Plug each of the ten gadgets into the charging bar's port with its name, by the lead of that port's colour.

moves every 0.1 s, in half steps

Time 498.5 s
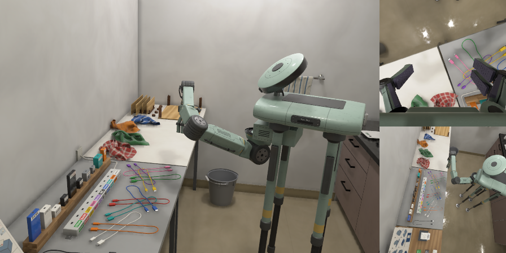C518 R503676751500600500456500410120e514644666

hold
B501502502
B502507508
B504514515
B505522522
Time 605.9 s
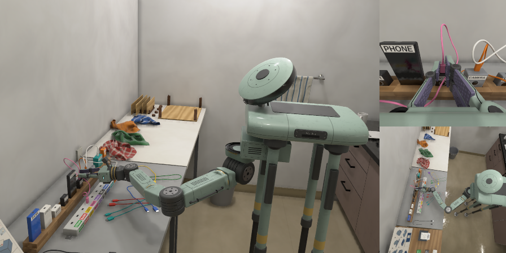C518 R381707660402514512512500599011e492693579

R496558501
hold
R493558502
hold
R493552502
R496528501
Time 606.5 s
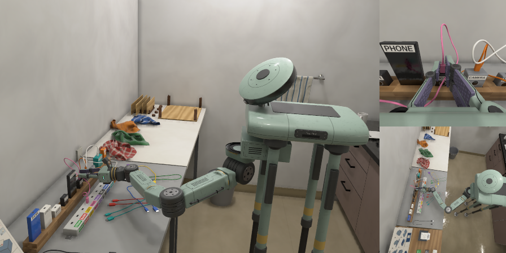C518 R381707660402514512512500599011e492694579

R496504501497500487514
R498498501
hold
hold
hold
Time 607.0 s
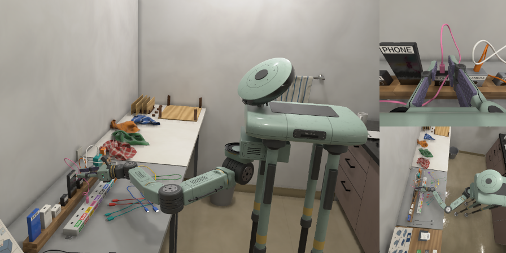C518 R381707661402518512512500599025e491690579

hold
hold
hold
R500500500
hold
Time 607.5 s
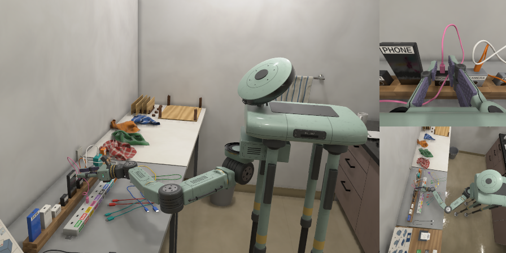C518 R381707661403519512512500599025e491689578

hold
hold
hold
hold
hold
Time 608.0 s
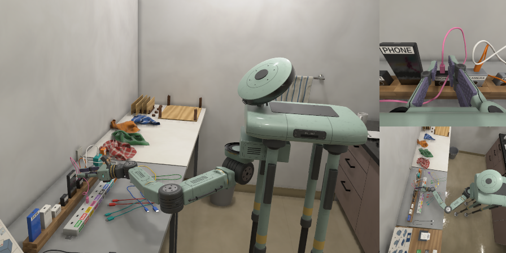C518 R381707661403519512512500599025e491689578

hold
hold
hold
hold
hold
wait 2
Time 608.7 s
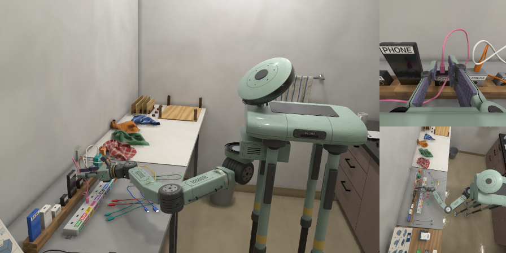C518 R381707661403519512512500599025e491689578

R532494497501500498517
R564484495499502496500
R581472500497508487500
R582468511496514478500e529420464
R571470520494518471500
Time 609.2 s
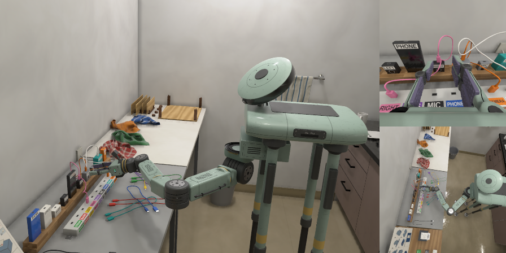C518 R398701662406530519520500598042e497680571

R560472523492520469500
R555476526492522469500
R553480525490522470500
R551484527488522470500
R547490524490522470500e518434511
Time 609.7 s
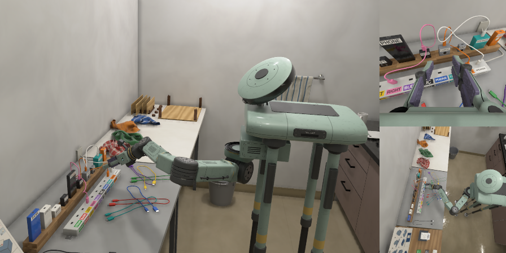C518 R412696668421554530536501593042e503655570

R547496526488522470500e506470508
R547500526487522473500e495492509
R549506526485524473500e490490514
R549508526485524473500e484494518
R546508528484522475500e474514520
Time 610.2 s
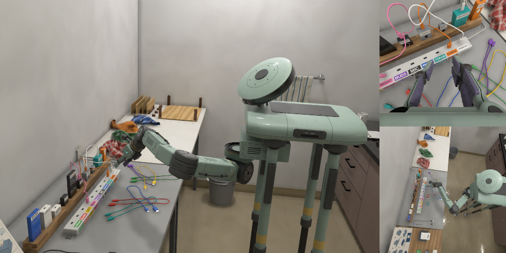C518 R426697675448577536557500582042e502650573

R547510526482522474500e468520524
R547512526480522476500e470504533
R544510527479522478500e473488538
R546510528479524478500e469494543
R546510528479522478500e462512545
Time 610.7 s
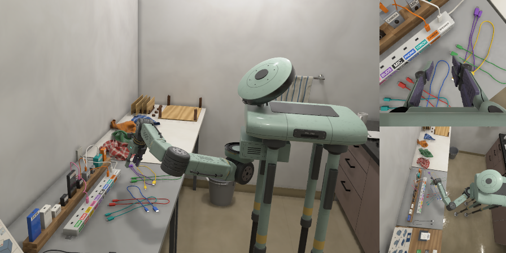C518 R438699682473592529573500568042e494651582

R548512528477522479500e461514549
R546510528476522481500e466500555
R548512528476524483500e463512558
R546512528475524485500e464516561
R546516530475522485500
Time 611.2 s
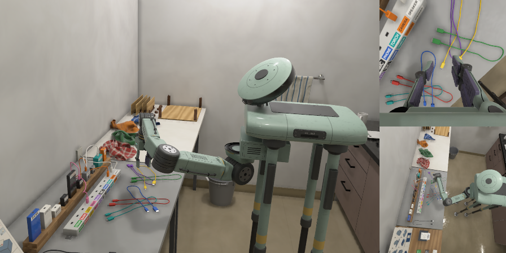C518 R451703690494599511586500550042e484655597

R548516530473522486500
R546516528474524489500
R545518525476524489500
R536516521480520490500e489490555
R528514518483514493500e491492545
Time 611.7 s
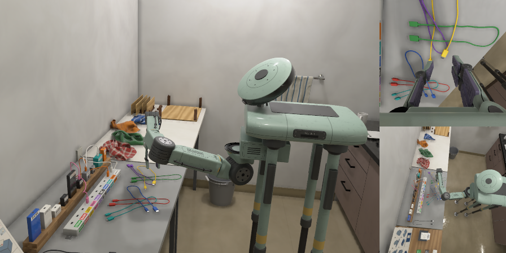C518 R462707696503599491594500533042e479653614

R516508511490508497500
hold
hold
hold
R499530502500500500492
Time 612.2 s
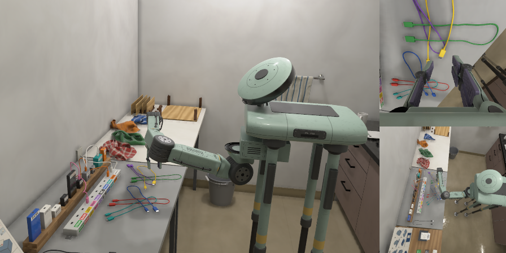C518 R464708698504599486596500530042e478653617

R499560504
R499578504e491532502
R501578504e492532498
R502566501e493532496
R501546498e496524493
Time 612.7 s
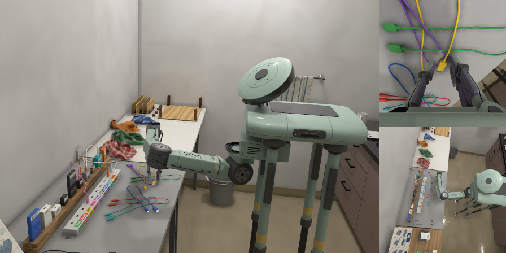C518 R464726698504599486596500530034e476661618

R501526496e499510496
hold
hold
R500500500500500500466
hold
hold
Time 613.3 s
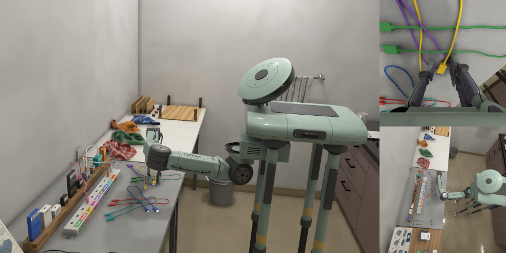C518 R464729698504599486596500530030e475663617

hold
hold
hold
hold
hold
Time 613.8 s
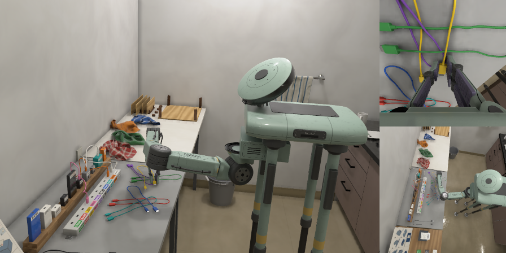C518 R464729698504599486596500530017e475663617

hold
hold
R500466500504498501500
R498432501507494504500
R495406503512490508500e516452480
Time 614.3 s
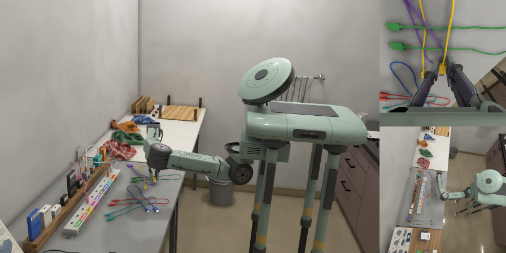C518 R464722698503599489595501532016e476660615

R490396507517486513500e520448474
R487392511520484518500e523450471
R484398514522482519500
R481400517523482523500e510488478
R481404515522482525500e509488482
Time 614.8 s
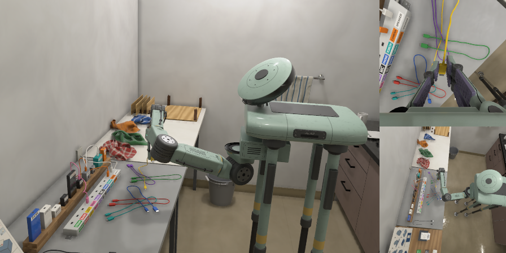C518 R460696701489599505589507545016e481649609

R483406516522482525500e513480485
R485402517522482527500e508486494
R485400515521484529500e507486498
R486402513519484528500e515468498
R488400511518484530500e512472503
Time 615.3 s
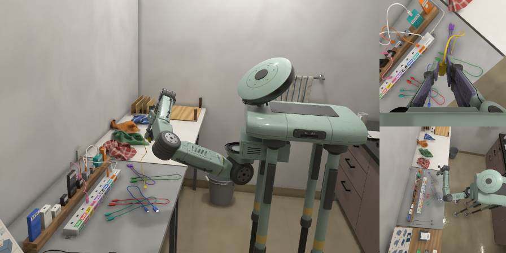C518 R456670705464591520578518560016e484644607

R493396510518486532500e506482510
R493396510516486532500e512470510
R493394509514486533500e520458510
R498392508513488535500e510472517
R498390506513490535500e510476517
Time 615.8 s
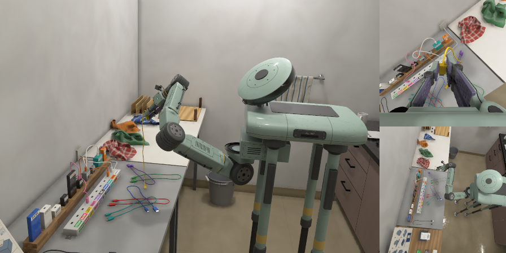C518 R454642707436572526562528573016e487636610

R499390504514490533500e517468515
R499390502512492532500e509476519
R502390501511494534500e509476519
R502404501508494531500e510480517
R502442501505496520500e504490514
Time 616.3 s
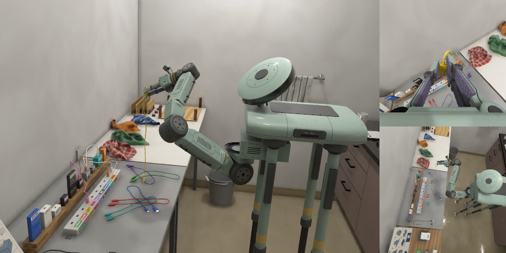C518 R454610708415544527545537581016e490629615

hold
hold
hold
hold
hold
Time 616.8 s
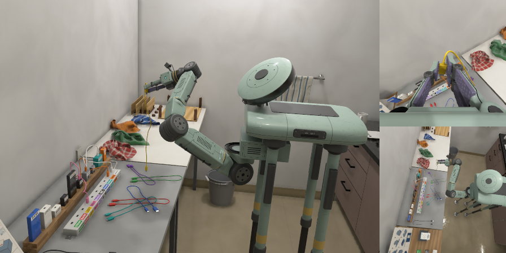C518 R455607708413541527543538582016e490629616

hold
hold
hold
hold
hold
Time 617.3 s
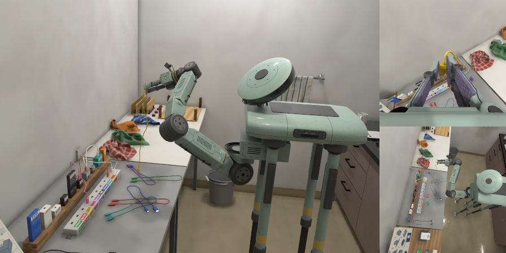C518 R455607708413541527543538582016e490629616

hold
hold
hold
hold
hold
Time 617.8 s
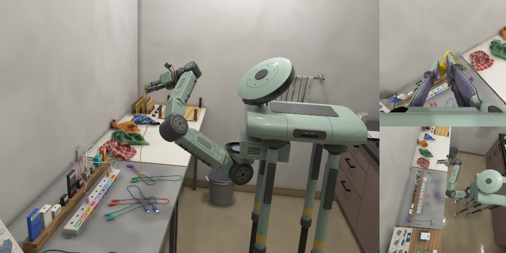C518 R455607708413542527543538582016e490629616

hold
hold
hold
hold
hold
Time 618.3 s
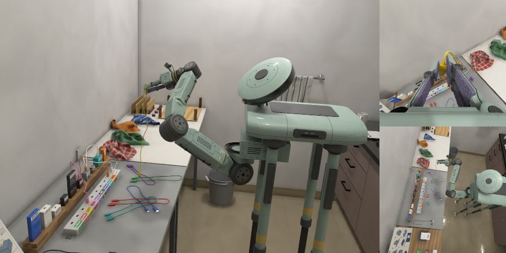C518 R455607708413542527543538582016e490629616

hold
hold
R511474470504502514500
R523448440509502526500
R529440425509502527500
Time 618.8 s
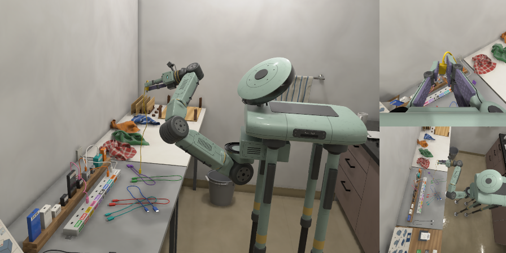C518 R457602702410532529540539583016e491630610

R525450432507498521500
R524460438504494514500
R523470442502494509500
R522494444500494506500
R520522443500492506500
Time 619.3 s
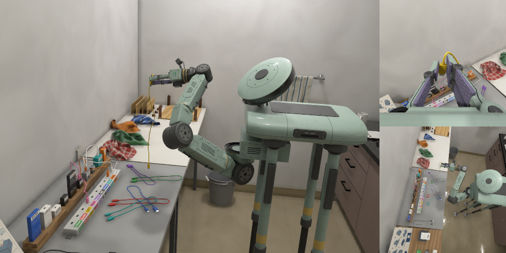C518 R463593686406520527533540585016e495632598

R521540441499490504500
R524550436498488499500e516522452
R527556435500484494500e541504437
R524566436499482489500e564488429
R515580463498484485500e544492454
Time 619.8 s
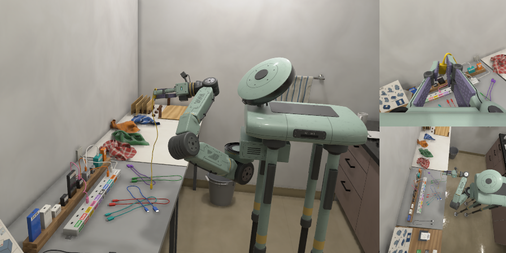C518 R470607668403520515522541589016e504635582

R503594488497488481500e515500483
R494604500498490479500e516496486
R491606495498490477500e515498485
R482600482500490479500e502518484
R466596472501490482500
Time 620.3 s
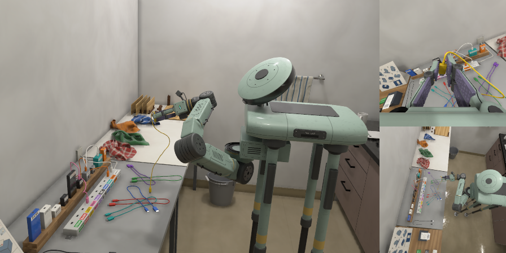C518 R469634664407537504520538590016e507636577

R448576456504490487500
R437556443505492491500
R427540434505494495500
R425530433506494500500
R424526431505494504500
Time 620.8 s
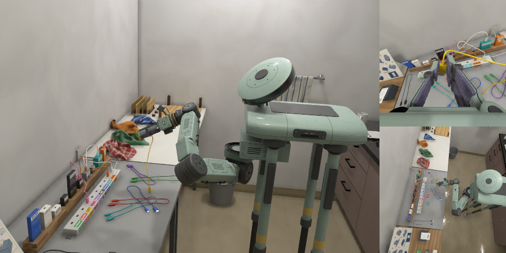C518 R451649649410544500516533593016e510654565

R425526429505496505500
R426524429506498508500
R425526429506498510500e535566466
R426528431506498510500
R424532431507500512500
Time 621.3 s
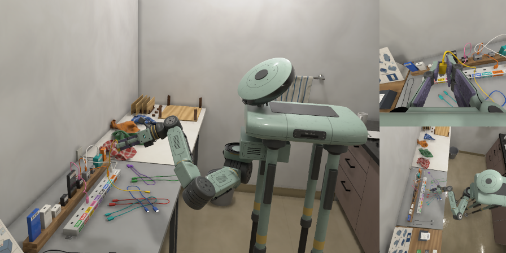C518 R431657631408539499511529595016e518672555

R431544437509500513500
R438558441509500513500
R450572450509502513500
R459580461509502511500
R477554479506500508500
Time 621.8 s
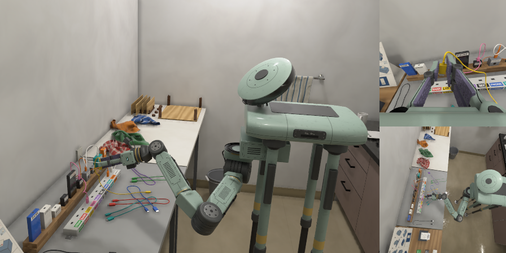C518 R415674616404529503510522597016e526696552

hold
R502500501500500500500
hold
hold
Re509470490
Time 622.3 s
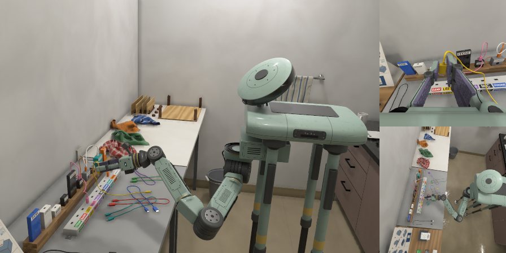C518 R415677615404528503509521597016e527699552

R500498500e518436482
Re525420478
Re523416484
Re522416490
Re523418492
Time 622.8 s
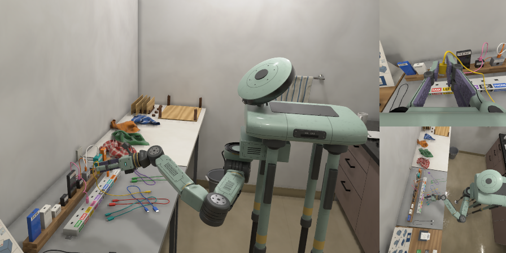C518 R414676615404527503509521597016e532680548

Re521418498
Re517418505
Re519418507
Re514432510
hold
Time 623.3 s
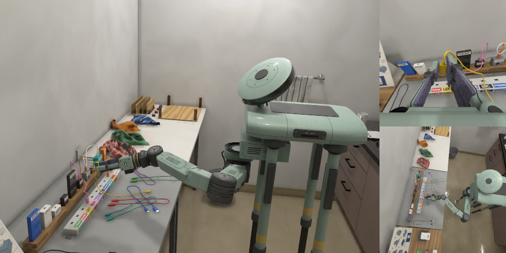C518 R415676615404527503509521597016e537659549

hold
R490542491505502504500
R484586483512502508500
R482606482516502509500
R485604485521502506500
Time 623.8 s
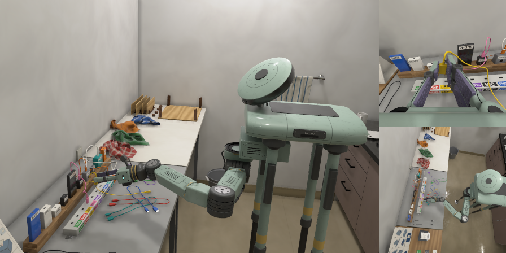C518 R412691612403523506510514599016e537676546

R490598491528500504500
R489588495531500500500
R470570502527500499500
R449550504519500499500
R440530508511500499500
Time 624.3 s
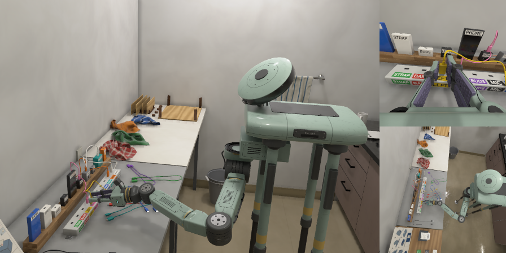C518 R404712612403520512510490599016e536703550

R443512505
R466500503
R487498501500500500500
hold
hold
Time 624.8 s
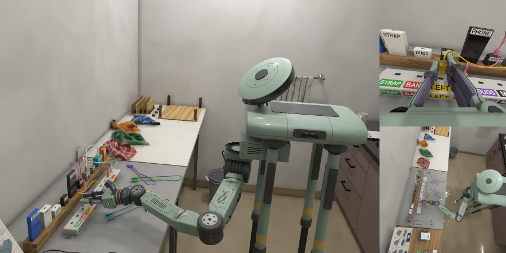C518 R397714613403520512510488599016e530704552

hold
hold
R500498500
R501498498
hold
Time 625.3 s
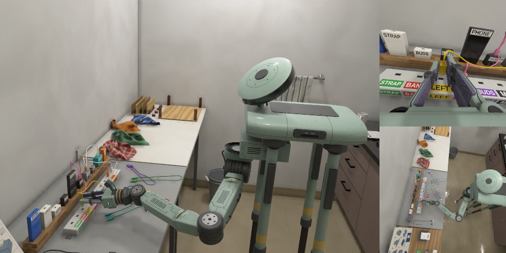C518 R397714612403520512510488599016e530704552

R500498500
hold
hold
R500506500498500499500
R499514502496500501500
R499516502
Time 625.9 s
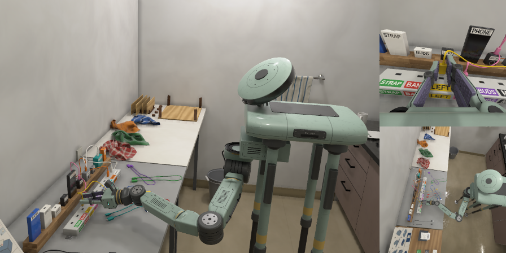C518 R397714612403520512510489599016e530704553

R500514500
R500512500
R500512500
R500516500
R500520500
